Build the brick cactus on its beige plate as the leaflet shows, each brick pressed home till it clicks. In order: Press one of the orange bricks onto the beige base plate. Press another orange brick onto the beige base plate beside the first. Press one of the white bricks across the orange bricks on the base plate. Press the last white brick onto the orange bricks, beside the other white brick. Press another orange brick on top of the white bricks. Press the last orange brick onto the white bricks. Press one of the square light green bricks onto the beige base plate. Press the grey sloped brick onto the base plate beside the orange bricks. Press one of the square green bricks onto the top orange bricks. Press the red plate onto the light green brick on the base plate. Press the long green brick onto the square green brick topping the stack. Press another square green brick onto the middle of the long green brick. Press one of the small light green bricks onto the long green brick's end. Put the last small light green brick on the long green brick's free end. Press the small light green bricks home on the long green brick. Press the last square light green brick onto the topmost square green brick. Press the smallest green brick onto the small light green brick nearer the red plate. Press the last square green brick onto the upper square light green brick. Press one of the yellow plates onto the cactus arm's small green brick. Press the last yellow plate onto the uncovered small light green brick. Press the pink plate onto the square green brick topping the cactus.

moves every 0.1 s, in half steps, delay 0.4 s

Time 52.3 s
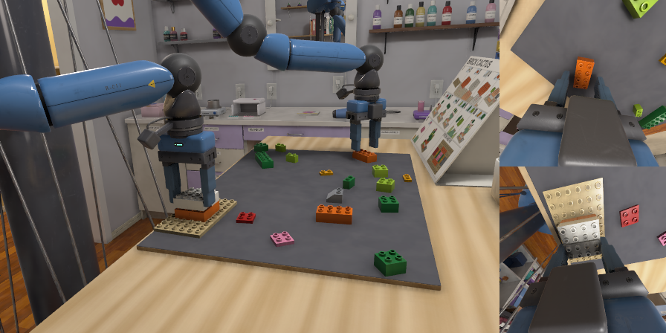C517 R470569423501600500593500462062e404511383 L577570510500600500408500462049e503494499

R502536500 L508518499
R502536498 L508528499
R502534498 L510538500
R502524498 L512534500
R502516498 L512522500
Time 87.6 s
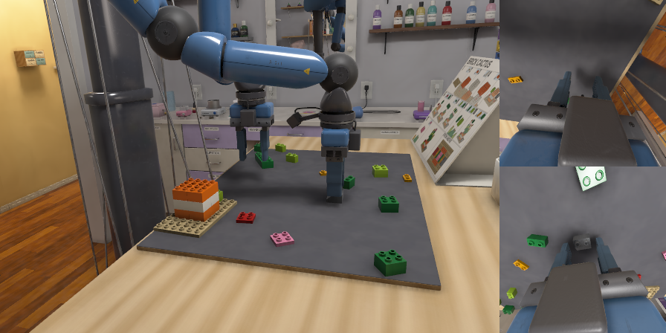C517 R542573440500600500470500404049e468493444 L501564476500600500403500524043e478509550

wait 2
R506506497500500500460 L502502498500500500506
R506506497500500500460
R506508499500500500460
R506508499
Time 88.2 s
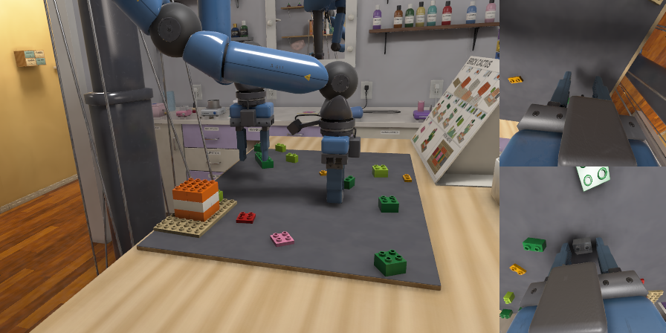C517 R542576440500600500470500404049e469492444 L501564476500600500403500524043e478509550

R506506499500500500460
R506506499500500500469
R504506497
R491498494500498502500
R476490488500492502500 L506504497
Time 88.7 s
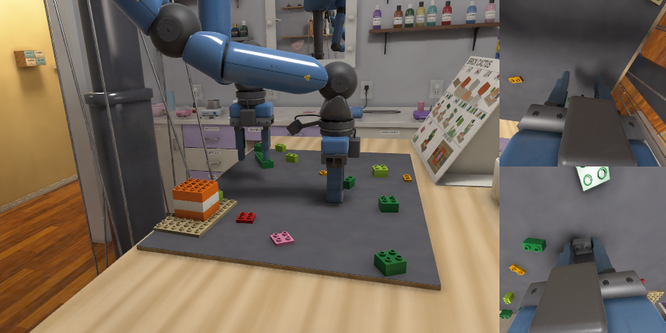C517 R542576440500600500470500404031e469492444 L501564476500600500403500524049e478509550

R454482480500478500500 L517506495
R434474473500462500500 L533506492
R417470468500452502500 L556506486500498500500
R410468465500446502500 L579508478500496500500
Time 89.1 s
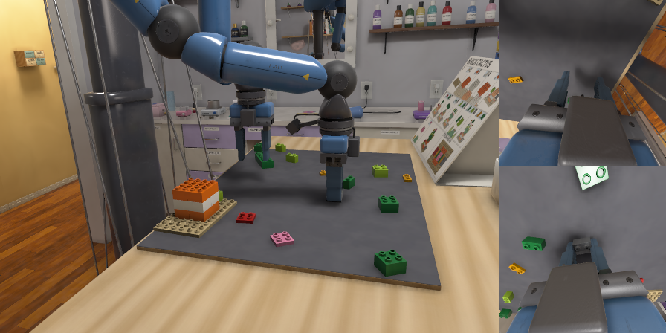C517 R540575439500600500472500404030e465495443 L501564476500600500403500524049e478509549

R408470464500444502500 L594510467502496500500
R408474464500444502500 L600510460502496500500
R408476464500444502500 L599512452500496498500
R406476462500444500500 L596512444500496498500
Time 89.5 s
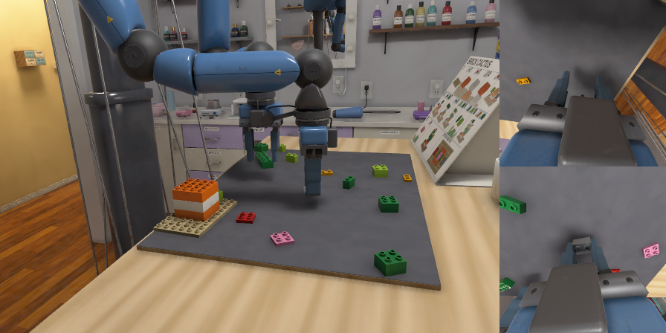C517 R524568434500600500501500400030e445506443 L510565474499600500403500523049e478510542

R404478462500444500500 L590510435502494498500
R404480462498444502500 L585510430
R404486462498444502500 L580510425500496500500
R404490462500444502500 L575510420500496500500
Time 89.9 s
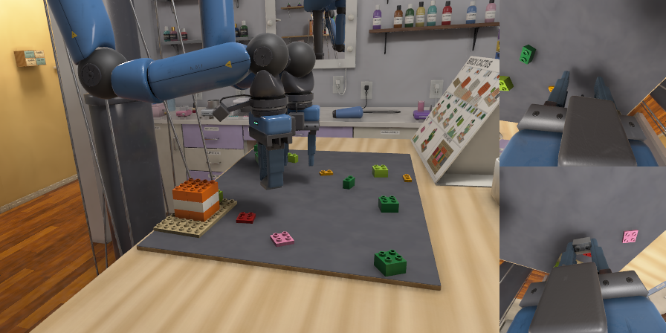C517 R503561426500600501542500409030e426511444 L531567465499600500402499520049e487512525

R412498465500448502500 L570512414500494498500
R426508471498456500500 L563512409
R449514479498470500500 L552510414500496500500
R471514485500480502500 L541510422
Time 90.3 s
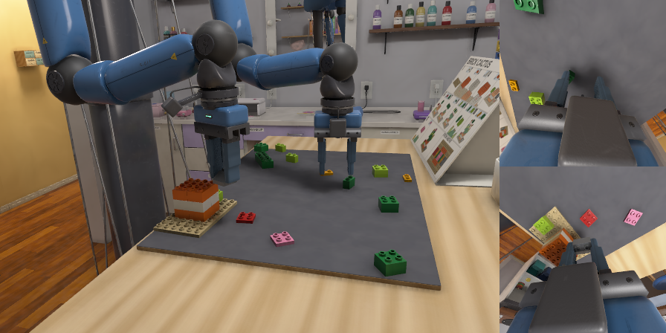C517 R481556418500600501576500435030e410512449 L549568450499600500401499516049e503508506

R488510492500490502500 L528510442498498500500
R498508498 L518510462
L509510480
L504506491
